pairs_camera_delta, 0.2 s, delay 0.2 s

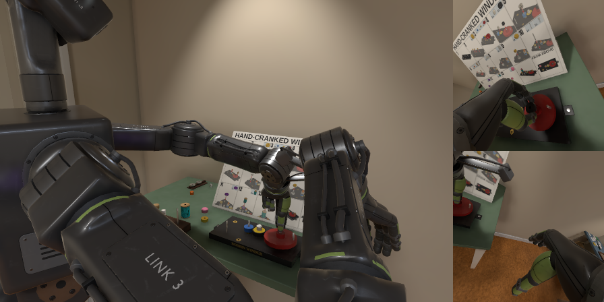R 217 179 498, 0 97 24, 84 -13 52, 96, tips 15 -12 123, 21 106 124, 4 106 125, -13 107 122, -28 104 102. L 149 199 789, 0 97 24, -20 23 -95, 18, tips 15 -30 124, 24 -63 125, 6 -63 125, -10 -43 56, -22 -41 51. Base. Camera 1264, -1 -97 -24

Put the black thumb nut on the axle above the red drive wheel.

R: position x=+0 y=+0 z=+0 thumb thumb_x=+0 thumb_y=+0 thumb_z=+0 index index_x=+0 index_y=+0 index_z=+0 ring ring_x=+0 ring_y=+0 ring_z=+0 little little_x=+0 little_y=+0 little_z=+0 | L: position x=+0 y=+8 z=+1 grip=-15 thumb thumb_x=+1 thumb_y=-10 thumb_z=-3 index index_x=-1 index_y=+6 index_z=-2 middle middle_x=+0 middle_y=+5 middle_z=-2 ring ring_x=+0 ring_y=+0 ring_z=+0 little little_x=+0 little_y=+0 little_z=+0 | base forward=+0 left=+0 turn_left=+0.0
